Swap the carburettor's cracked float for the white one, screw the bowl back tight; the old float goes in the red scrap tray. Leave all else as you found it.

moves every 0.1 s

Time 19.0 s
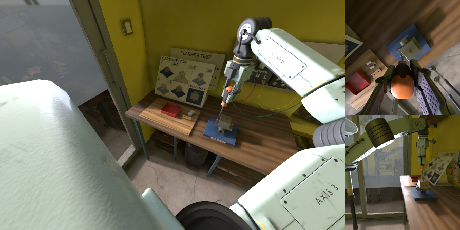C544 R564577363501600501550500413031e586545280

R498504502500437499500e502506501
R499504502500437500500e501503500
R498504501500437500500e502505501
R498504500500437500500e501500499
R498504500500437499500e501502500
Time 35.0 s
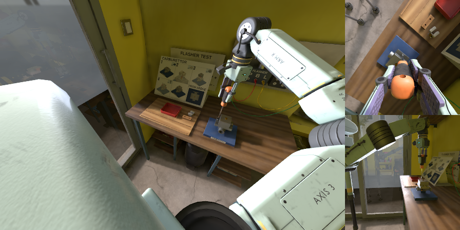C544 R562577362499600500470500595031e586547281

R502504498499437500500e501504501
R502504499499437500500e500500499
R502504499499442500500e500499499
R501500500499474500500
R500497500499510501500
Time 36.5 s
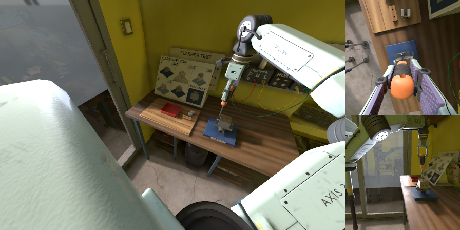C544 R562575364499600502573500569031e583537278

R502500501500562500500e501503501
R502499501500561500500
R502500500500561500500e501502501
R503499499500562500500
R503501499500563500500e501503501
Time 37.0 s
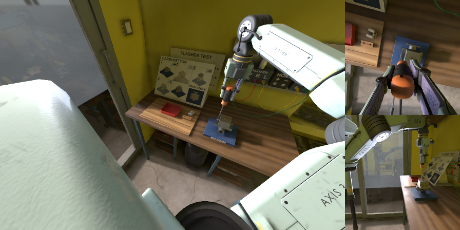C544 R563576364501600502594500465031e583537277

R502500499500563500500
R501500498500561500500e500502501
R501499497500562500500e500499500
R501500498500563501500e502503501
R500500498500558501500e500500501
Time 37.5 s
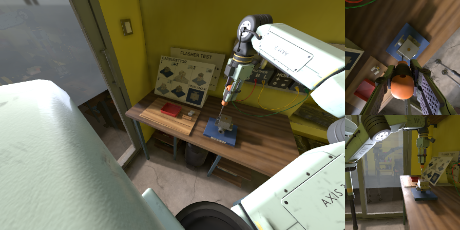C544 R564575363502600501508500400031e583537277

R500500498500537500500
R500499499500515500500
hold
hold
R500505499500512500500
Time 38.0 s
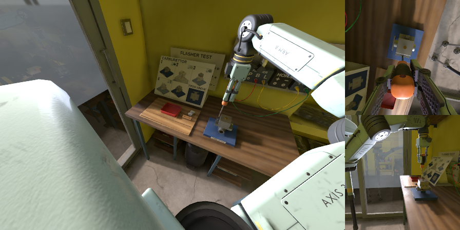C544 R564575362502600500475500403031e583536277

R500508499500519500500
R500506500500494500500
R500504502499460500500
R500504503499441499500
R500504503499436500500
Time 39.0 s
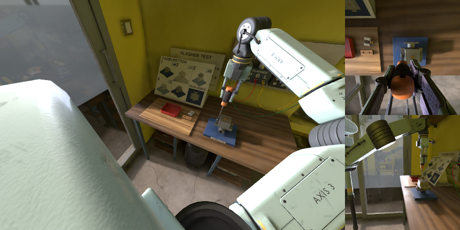C544 R563577364501600502593500463031e586547282

R498504500500436500500e501503499
R498504500500437500500e501502499
R498504500500436500500e501501499
R498504499500436500500e502505500
R498504499500436500500e501501499
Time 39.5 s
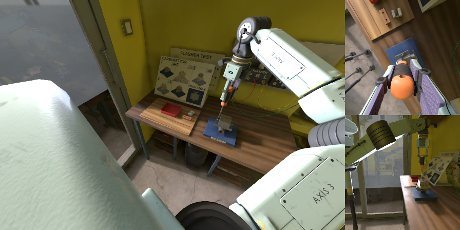C544 R562576364499600502573500568031e586547282

R499504498500436500500e501501499
R499504498500438500500e500498498
R500504498500437500500e501501499
R500504498499436500500e501503499
R501504498499436500500e500500499
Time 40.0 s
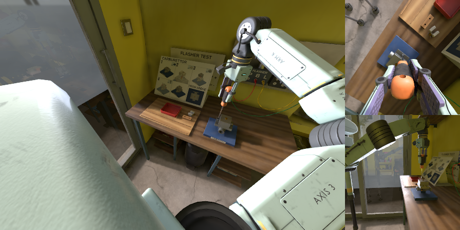C544 R562576362499600500471500596031e586547281

R502504498499436500500e501504501
R502504499499437501500e500500499
R502504499499442500500e500498499
R501500500499474500500e499497499
R500497501499510500500
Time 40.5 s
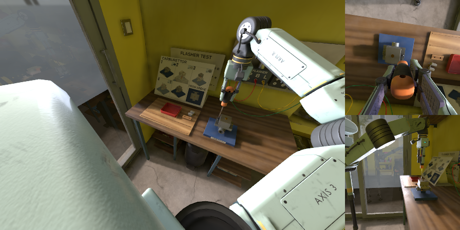C544 R562576362500600499406500534031e586546281

R499496501500537501500
R498496501500550500500
R498498501500555500500
R499500502500558500500e497490496
R499500502500558500500
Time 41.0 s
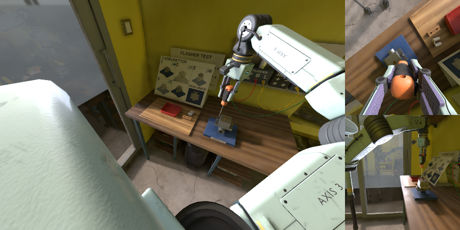C544 R562575362498600499464500593031e584540279

R499500502500559500500
R500499502500557500500e497493496
R501500503501557500500e499497498
R501500503501556501500e501502500
R501500502500557501500e501501500
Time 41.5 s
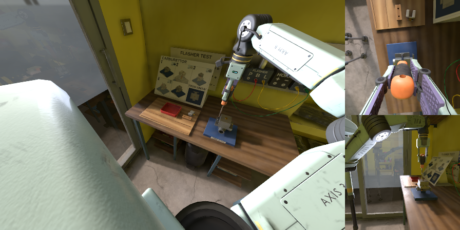C544 R562575364498600501563500578031e583537278

R502500501500558500500e501502501
R502499501500557500500e500500500
R502500500500558500500e501502501
R502500500500555500500e501501500
R502504500500548500500
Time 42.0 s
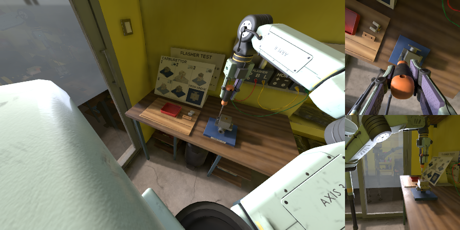C544 R563575364500600502599500487031e583538278

R501507500500532500500
R500506500500496500500
R498505500500463500500
R498505500500445500500
R498505500500441500500
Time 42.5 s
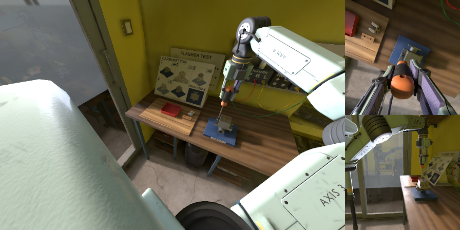C544 R562576364500600502600499503031e584540279

R498505500499439500500e504513504
R499505499499441500500e503511504
R499505499500441500500
R499505498500441501500
R500505498500440500500e503510503
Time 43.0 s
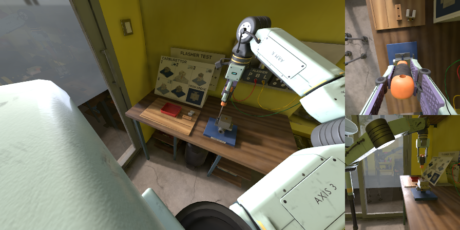C544 R562576363499600501546500589031e586546281

R500505498500440500500e501502500
R501505498499440500500e501504501
R501505498499441500500e500499499
R501505498499441500500e501501499
R502505498500440500500e502504500
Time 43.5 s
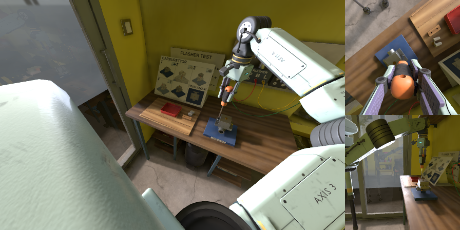C544 R562576362499600499446500584031e586546281

R503505499500440500500e501500498
R503505500499444500500e500501500
R501505500499464500500
hold
R500505500500496500500
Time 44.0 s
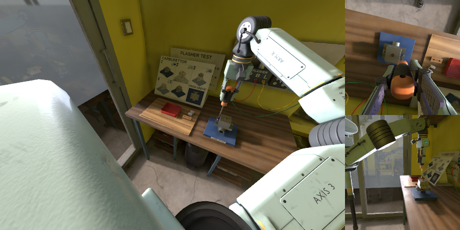C544 R562576362500600498403500526031e586546281

hold
hold
R500497500499485500500
R499490499499477500500
R496489495500502501500
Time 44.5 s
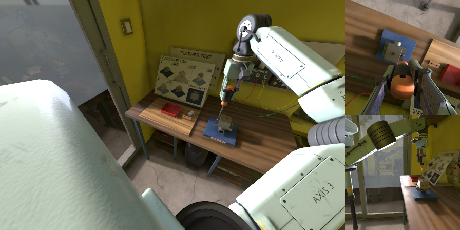C544 R562574361500600498400500509031e585546282

R492494490500537501500
R492499488500557500500
R492499489500560500500
R493499489500561501500
R495499488500561501500
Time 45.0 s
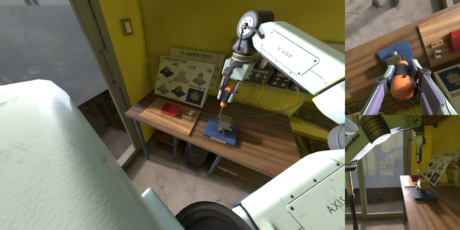C544 R558573356499600499444500583031e586540275

R500499490500561501500e500489484
R505499492500560500500e501492486
R509500493500560501500e503498490
R512500494500561501500e504500490
R514500494500562500500e504503491
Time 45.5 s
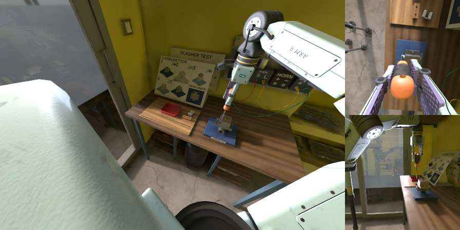C544 R561573352498600501548500588031e586536267

R515499495499561500500e502499491
R515500495500560500500e503500491
R515499494500560500500e504502492
R515500493500560500500e503501491
R516500494500561500500e502500491
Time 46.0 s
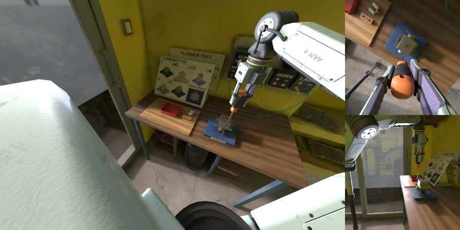C544 R569573349500600502600500497031e588537263

R516499495500560500500e500498493
R516499497500559500500e501500496
R514500499500560500500e500499498
R513500501500561500500e498496500
R511500505500561500500e497498505
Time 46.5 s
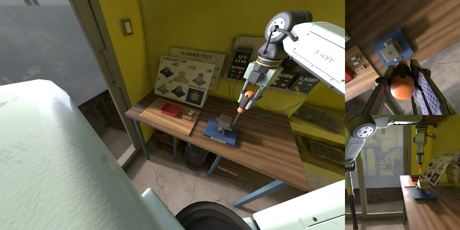C544 R577573347502600501543500410031e588536260

R508499509500560500500e497499510
R505500511500561500500e497501513
R504500510500560500500e495495510
R503500509500560500500e493491508
R502499508500556500500e496498509
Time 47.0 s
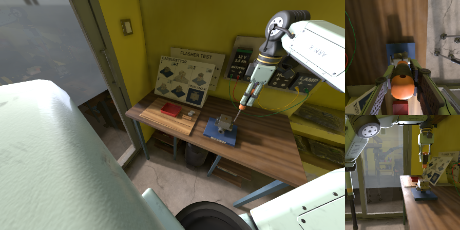C544 R580573352501600499440500420031e586534266

R501500505500536500500e500504507
R501500502500515500500
hold
R499500500
R499501500500501500500
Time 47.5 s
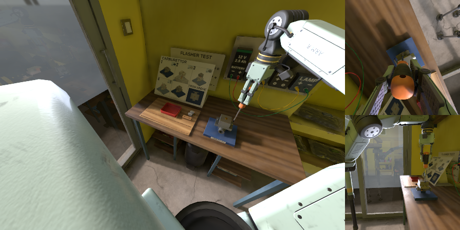C544 R580573354501600498418500443031e586535268

R499504500500505500500
R499507499500508500500
R500508499500507500500
R500507499
R500506500
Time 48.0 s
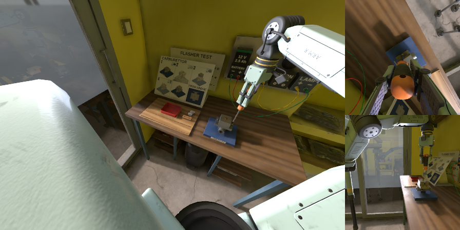C544 R580576353501600498413500451031e586535267

R500505500
R500504500
R500505500500496500500
R501505501500475500500
R501505502500452500500
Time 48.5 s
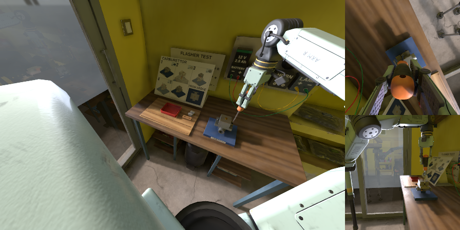C544 R580577353502600499421501439031e587537267

R502505503500441500500
R501505503500438500500
R501504503500436500500
R500504503500437499500e506518507
R500504503500437500500e506519506
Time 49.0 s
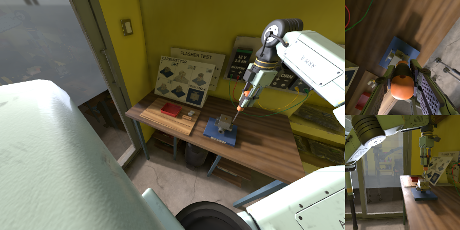C544 R580577355502600501518500402031e590544269

R499504502500438500500e504513503
R499504502500437500500e501502499
R498504502500438500500
R498504501500437500500e501501498
R498504501500436500500e501502498
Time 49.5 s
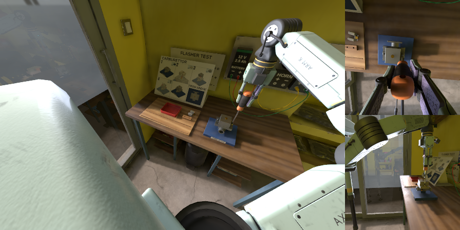C544 R579577355501600502596500473031e591547271

R498504500500437501500e502505499
R498504500500438500500e501501499
R498504499500438500500e502503499
R498504499500437501500e501502498
R499504498500437501500e501502499
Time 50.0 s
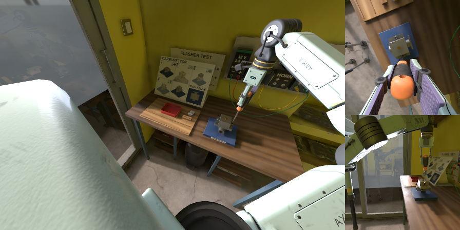C544 R578577355499600501565500576031e591547270

R500504498500438500500e502505500
R500504498500437500500e501500499
R501504498499437500500e500500500
R501504498500438500500e500498498
R501504498500437500500e501502499
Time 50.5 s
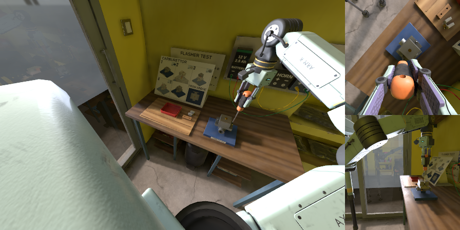C544 R578577354499600500461500592031e591546270

R502504499500437500500e501503501
R502504500499443500500e499498499
R501501500499474500500e497492498
R500498500500511500500
R499497501500539501500
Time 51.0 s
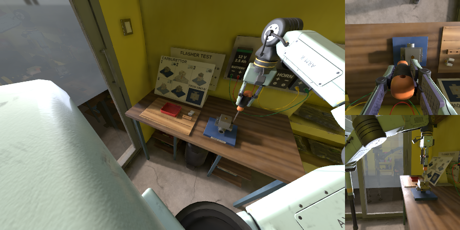C544 R579577353499600498415500553031e590544269

R498497502500555501500
R498499502500560500500e497490497
R499499502500561500500
R500500502500563500500
R500499502500562500500e496491497
